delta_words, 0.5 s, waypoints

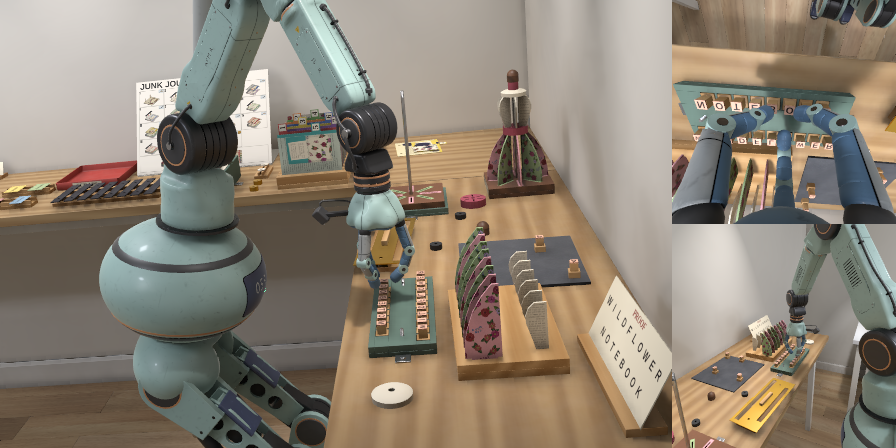R 15 534 1317, -1 100 -2, 51 2 86, 28, tips 0 -22 147, 18 11 147, -19 11 147. Base. Camera 604, -4 31 95, 99 11 0

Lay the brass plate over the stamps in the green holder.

R right 11 up 1 away 145 cw 33 tipright 1i500500500m500500500 B500500500
